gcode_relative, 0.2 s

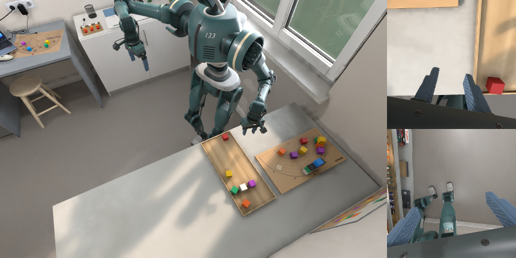R 348 -229 355, 0 0 -100, 0 -100 0, 110. L 137 382 93, 0 1 -100, 82 -57 0, 42. Base. Camera 763 606 1050, -37 -40 -83, -70 72 -3

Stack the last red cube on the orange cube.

T2 G91 G1 X29.3 Y-35.8 Z-7.0 A0.3 B0.2 C2.3 S41.8
